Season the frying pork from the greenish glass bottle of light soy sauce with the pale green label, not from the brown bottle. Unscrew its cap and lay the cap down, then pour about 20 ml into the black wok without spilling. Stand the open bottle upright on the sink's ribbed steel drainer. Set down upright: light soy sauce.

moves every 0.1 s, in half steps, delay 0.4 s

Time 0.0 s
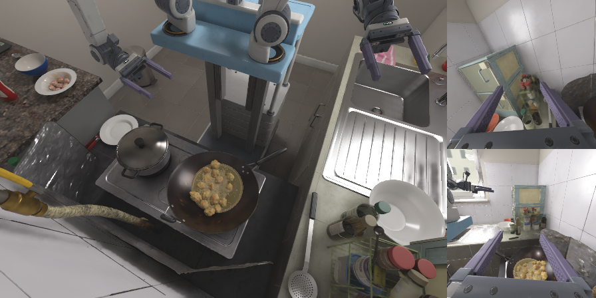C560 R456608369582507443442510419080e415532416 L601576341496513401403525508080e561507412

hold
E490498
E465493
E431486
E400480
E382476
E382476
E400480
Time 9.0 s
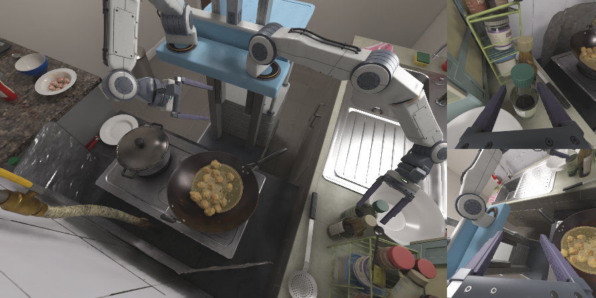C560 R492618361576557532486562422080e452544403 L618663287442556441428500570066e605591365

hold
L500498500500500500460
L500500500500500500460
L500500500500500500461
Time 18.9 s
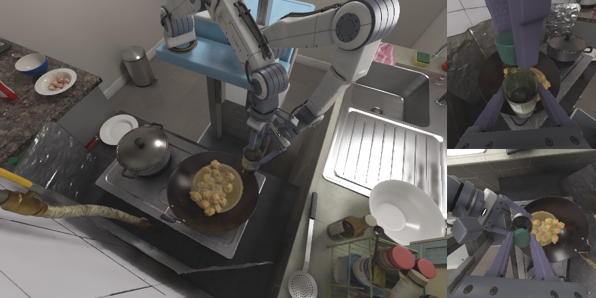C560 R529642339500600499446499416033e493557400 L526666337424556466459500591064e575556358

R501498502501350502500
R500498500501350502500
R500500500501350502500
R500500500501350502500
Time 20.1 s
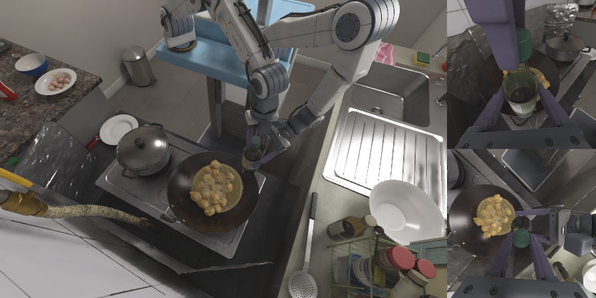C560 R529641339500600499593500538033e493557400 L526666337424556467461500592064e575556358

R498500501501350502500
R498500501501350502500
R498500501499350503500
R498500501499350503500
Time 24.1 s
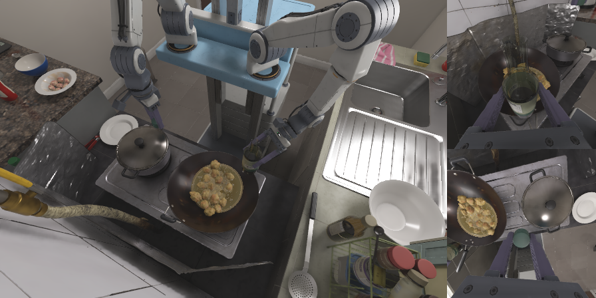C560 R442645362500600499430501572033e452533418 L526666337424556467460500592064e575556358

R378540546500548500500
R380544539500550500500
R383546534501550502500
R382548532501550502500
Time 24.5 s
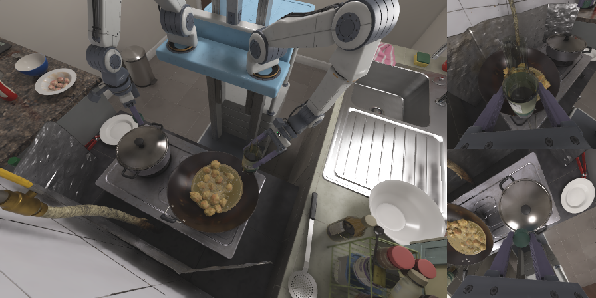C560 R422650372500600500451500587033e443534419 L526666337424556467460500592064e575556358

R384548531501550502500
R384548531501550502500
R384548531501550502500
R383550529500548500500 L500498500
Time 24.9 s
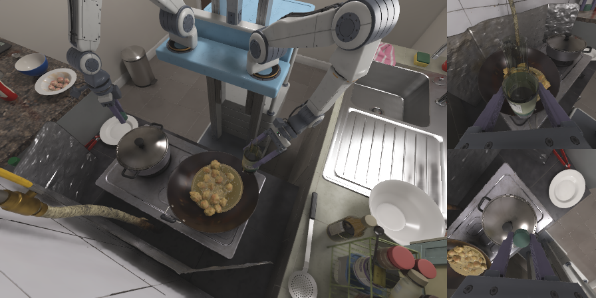C560 R403657378501600500477500597033e431538418 L526666337424556467460500592064e575556358

R385550528498548501500 L492496494496504499500
R385552528498548501500 L480494486490510497500
R391562528501548502500 L464488474481518494500
R399578526501544502500 L451486462473524490500
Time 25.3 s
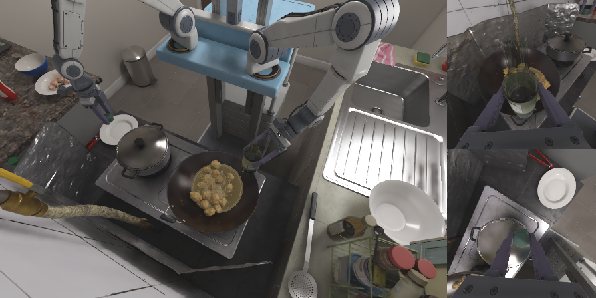C560 R382665383500600500508500600033e415548417 L526666337424556467460500592064e575556358

R424602519501532502500 L440482455468528488500
R451622512501520502500 L435482450465530484500
R477636506 L432480449465530484500
R491642503 L431480447463530485500
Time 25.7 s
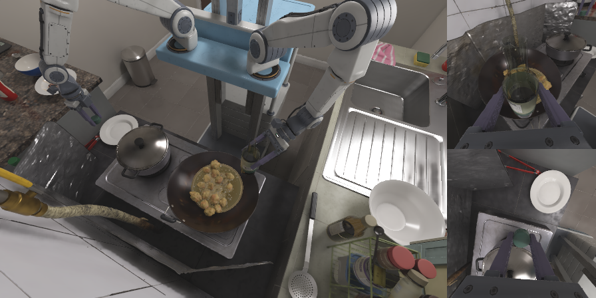C560 R366673387500600500531500595033e406556418 L523665336424556468464505593064e572556357

R498644501498502501500 L431480447463532485500
R500644500 L431480447463532485500
R500644500 L432482449463532485500
R500644500 L436482448463530485500
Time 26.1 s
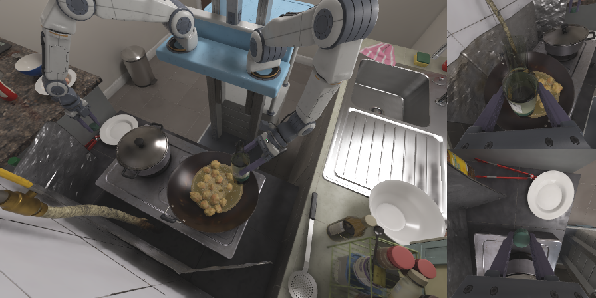C560 R356691389500600500544500590033e396572416 L514663328423557470480524595064e560554354

R501642502 L447488450459526486500
R501638502 L461494452458518487500
R500626500 L480504458456510489500
R502610499 L493508467458506493500
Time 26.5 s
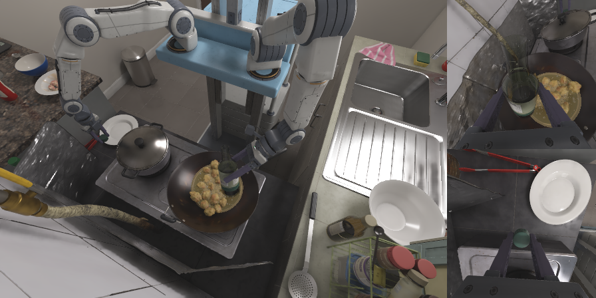C560 R355714389500600500545500589033e391590413 L503660319423557472500543590064e550552354

R502586499 L502510474465502495500
R502566499 L504508482473500496500
R500540500 L502504489484500497500
L501500496
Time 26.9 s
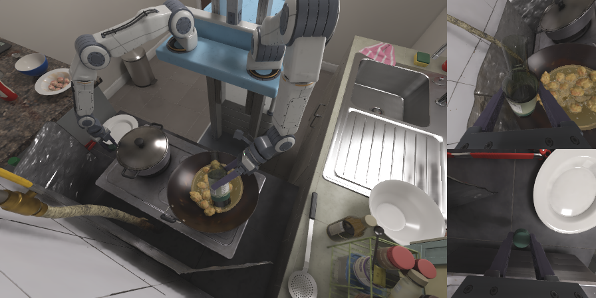C560 R355736390500600500545500589033e390612412 L495659312424557469514562578064e543552353

L499498498496500499500
L500496500
hold
hold
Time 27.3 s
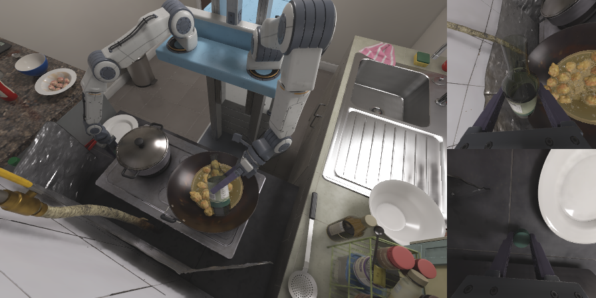C560 R356748389500600500545500589033e392625414 L495661308425553460516573566064e543556350

hold
hold
R500502500
R500506500
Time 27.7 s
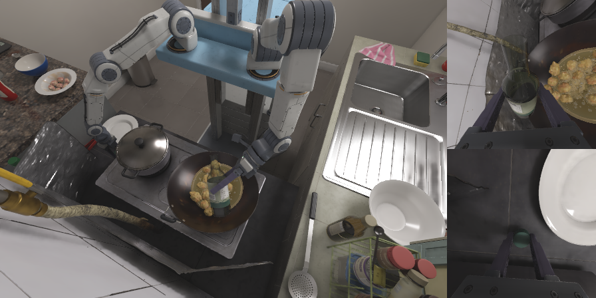C560 R356749389500600500545501589033e392626414 L495661308425553459516574565064e543556350

R500512500
R500514500
R500516500
R501516502
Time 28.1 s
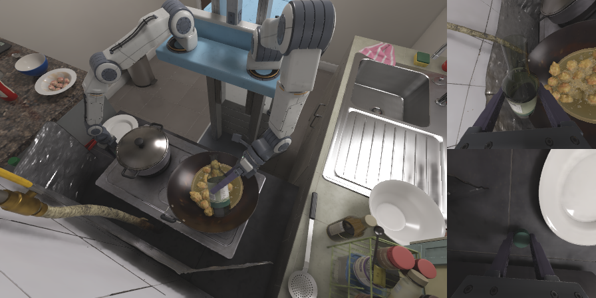C560 R355749389500600500545501589033e392626414 L495661308425553459516574565064e543556350

R501516502
R500514500
R500514500
R500500500
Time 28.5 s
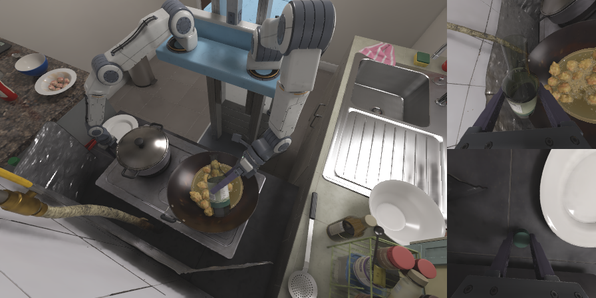C560 R356751389500600500545501589033e393629414 L495661308425553459516574565064e543556350

hold
hold
hold
hold
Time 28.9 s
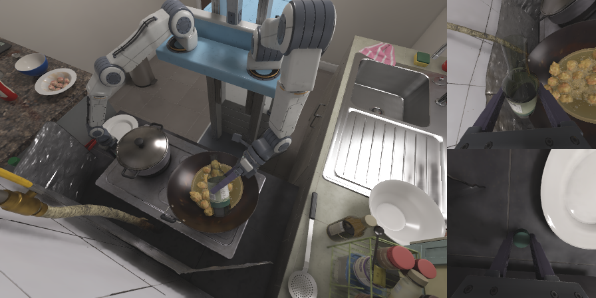C560 R355752389500600500545500589033e394631414 L496661308425552459516574565064e543556350

hold
R500500500500500500517
hold
hold
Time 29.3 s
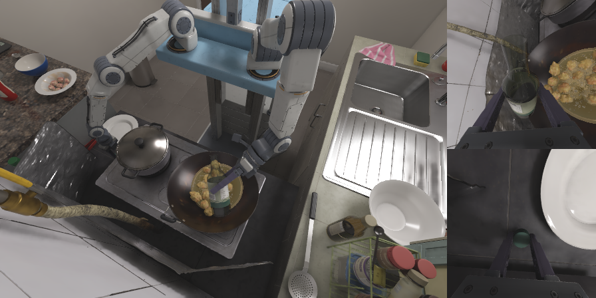C560 R355752389500600500545500589033e393631414 L495661308425553459516574565064e543556350

hold
hold
hold
R500494500 L500498500498500501500
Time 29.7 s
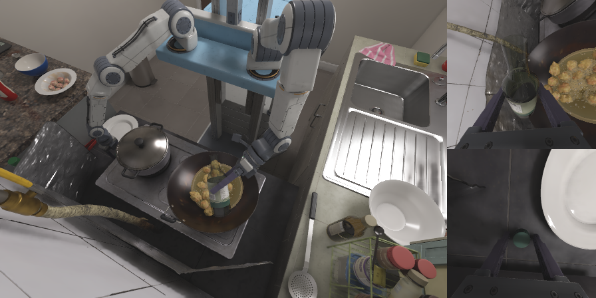C560 R355752389500600500545500589050e393631414 L495661308425553459516574565064e543556350

R500478500 L501502497493500498500
R500456500 L503506495485500499500
R500424500 L501510491473500496500
R500398500 L502516487465500495500
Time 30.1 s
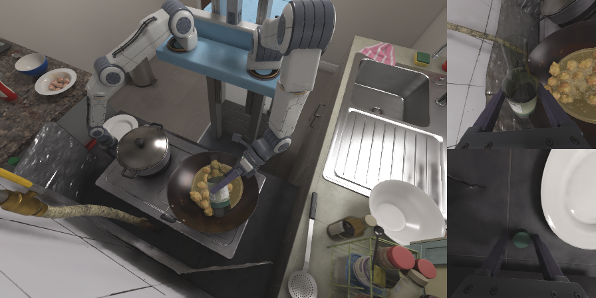C560 R355752389500600500545500589050e393631414 L495661308425553459516574565064e543556350

R500378500 L503518484460500495500
R501368502 L504520482456500494500
R503362503 L504520482453500493500
R504362505 L504520482453500493500
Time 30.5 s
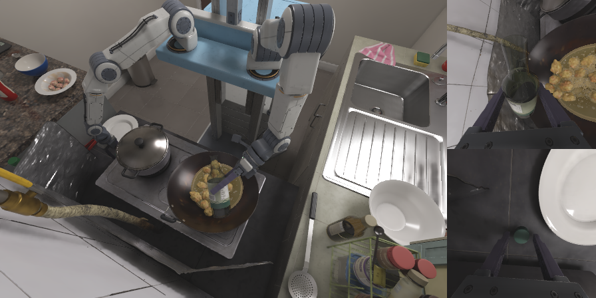C560 R355745389500600500545501589050e391619413 L495662307426550455517579559064e543559348

R504362507 L503520484458500493500
R505364509 L504516486462500494500
R506372511 L503512490469500496500
R505386509 L504508492478500497500
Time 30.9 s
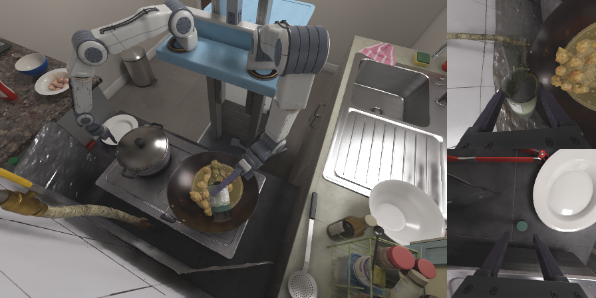C560 R355727389499600499545501589050e390602412 L496665304427541446520589541064e542565344

R504410507 L501504497487500498500
R504436505
R501462504
hold
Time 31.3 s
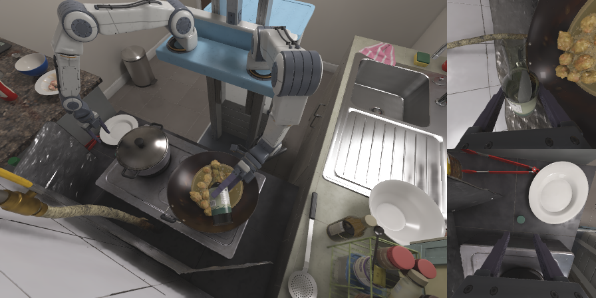C560 R356705390499600499545501589050e393582414 L496668302428531438523595521064e542575339

hold
hold
hold
hold
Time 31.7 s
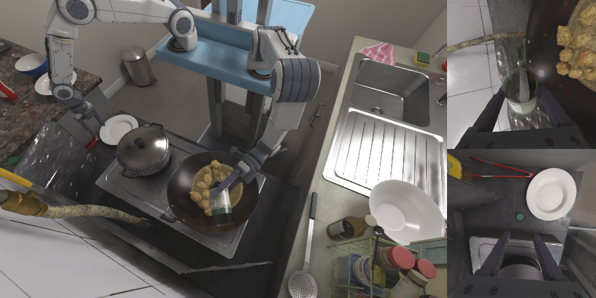C560 R357693391500600500545501589050e395572417 L496669301429528436524596516064e542577339

hold
hold
hold
hold
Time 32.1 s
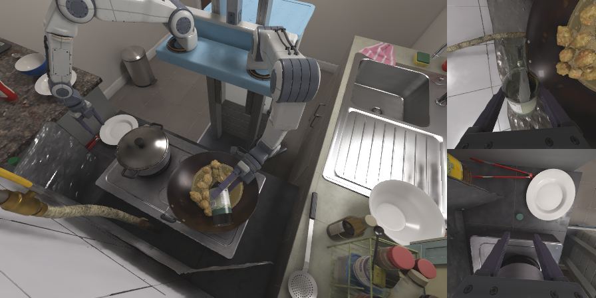C560 R357692392500600500545500589050e396572417 L496669301429529436524596516064e542577339

hold
hold
hold
L501498497489500499500
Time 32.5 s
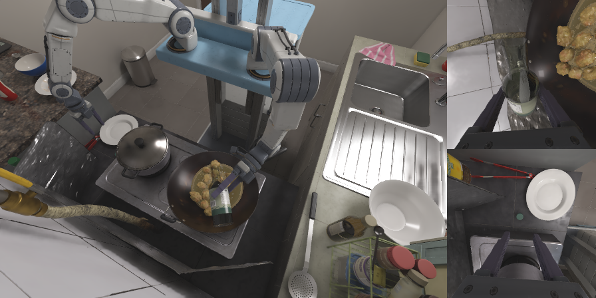C560 R357692392500600500545500589050e396572417 L496669301429529436524596516064e542577339

L501498497482500498500
L501496497478500497500
L499490498480500498500
L500488500485500499500
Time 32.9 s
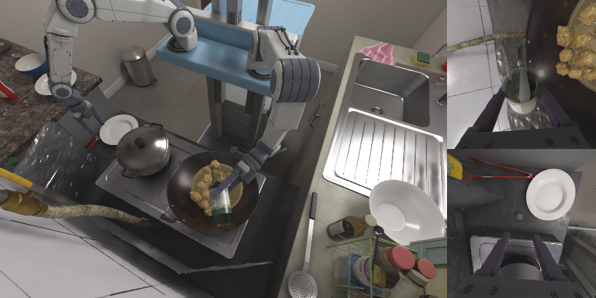C560 R357692392500600500545500589050e396572417 L496669301429529436524596516064e542577339

L500490500
hold
hold
L500496500
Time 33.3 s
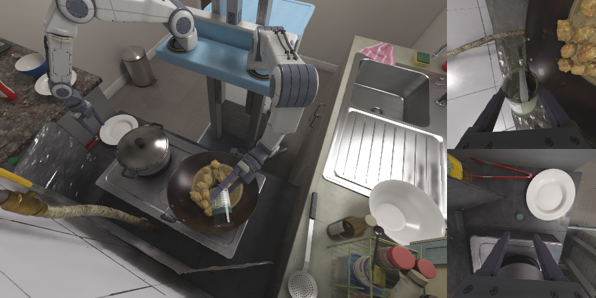C560 R357692392500600500545500589050e396572417 L497669301429523434525596507064e542580337

hold
hold
hold
hold
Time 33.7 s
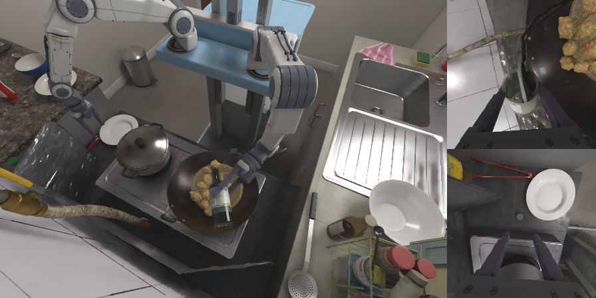C560 R357692392500600500545500589050e396572417 L496668301429521433526597503064e542581337

hold
L500502500503500501500
L501506502509500501500
L501506502520500502500
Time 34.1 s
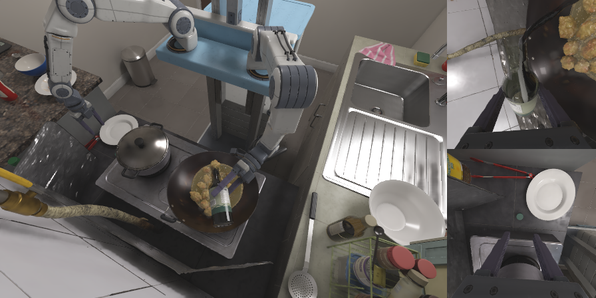C560 R357692392500600500545500589050e396572417 L496667301429521433526597503064e542581337

L501502504529500505500
L501492508538500506500
L500484513544500506500
L499476515547500507500
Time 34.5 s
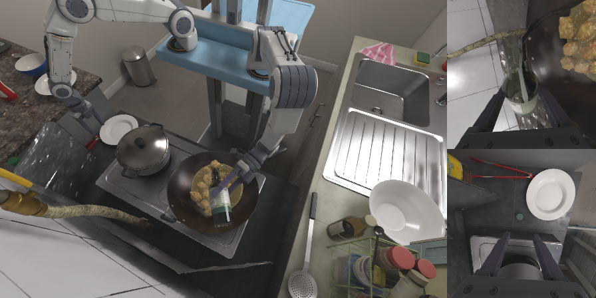C560 R357692392500600500545500589050e396572417 L496668301429522433525597505064e542581337

L499472517547498507500
L507472515547496507500
L519470513546494510500
L541470509544488511500
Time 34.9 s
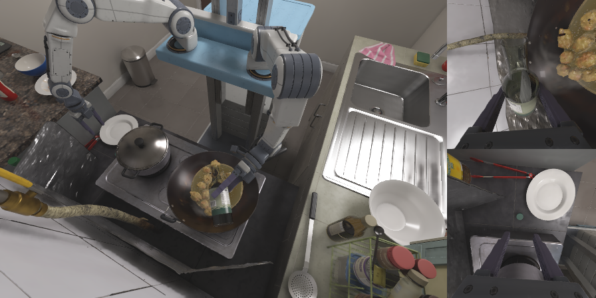C560 R357692392500600500545500589050e396572417 L496668302428532439523595523064e542573340

L559470507542484513500
L573470505542478513500
L582470504541476514500
L584470503540476512500
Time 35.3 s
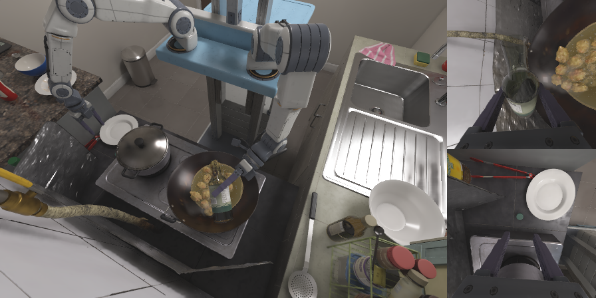C560 R357692392500600500545500589050e396572417 L497664304427545448518586548064e543562346

L585470503540476512500
L585470501541476514500
L585470503539474514500
L590474505537470515500
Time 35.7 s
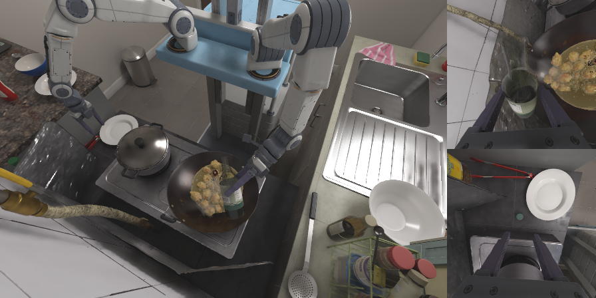C560 R357692392500600500545500589050e396572417 L507659305429552452507572569064e550554352

L594478508531468517500
L597482513527464518500
L598486515524462519500
L599490517522460520500
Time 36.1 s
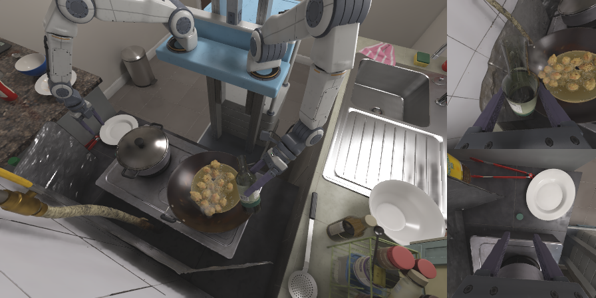C560 R357692392500600500545500589050e396572417 L521655306431557456492555583064e558549358

L601492518522460520500
L601492518519460519500
L601490518519458519500
L602492520519458519500
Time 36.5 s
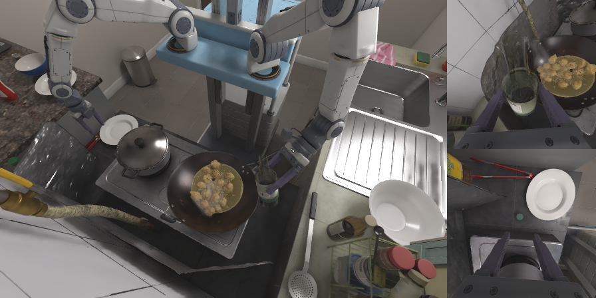C560 R357692392500600500545500589050e396572417 L538651308435558452468537587064e568547364

L602492520519458519500
L607494523517458518500
L610494526513456514500
L615496528508454512500
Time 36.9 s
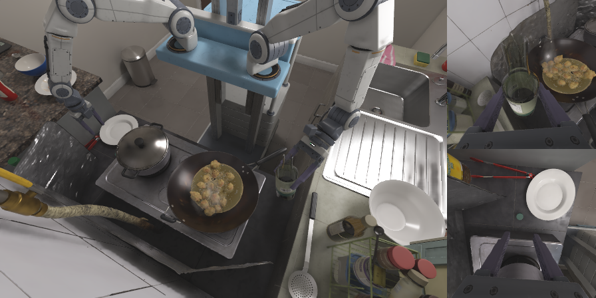C560 R357692392500600500545500589050e396572417 L552651310439557445449525582064e575546369

L617496534505452509500
L620496535503450508500
L620496537501450508500
L621498539500450506500
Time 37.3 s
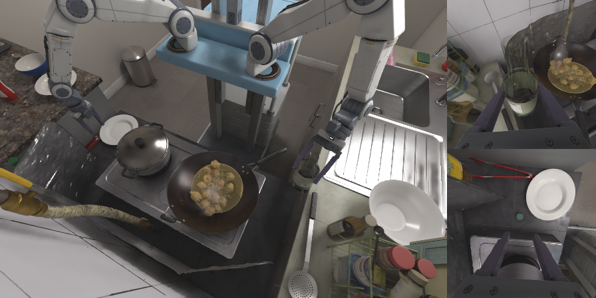C560 R357692392500600500545500589050e396572417 L571650314449557436427510567064e584546377

L621498539500452506500
L622500541502452506500
L622498541502450506500
L622500541500450506500
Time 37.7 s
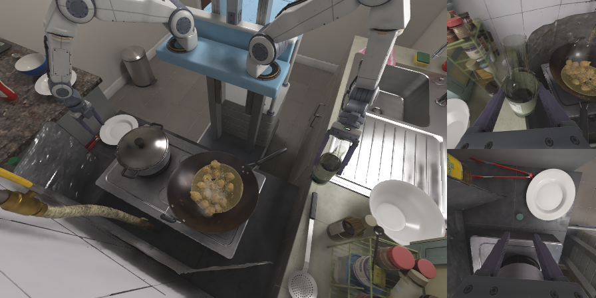C560 R357692392500600500545500589050e396572417 L587649319463557426412505548064e588546383

L620502544499450504500
L621506546501450502500
L620508548500450500500
L620508550500450500500
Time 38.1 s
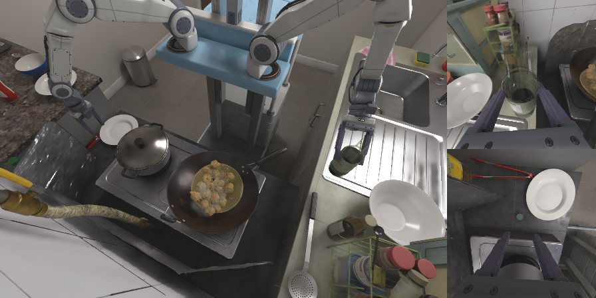C560 R357692392500600500545500589050e396572417 L607650326482556419403502523064e593546390

L621510552500450500500
L621514552500450500500
L616526549500452500500
L592558541500460500500
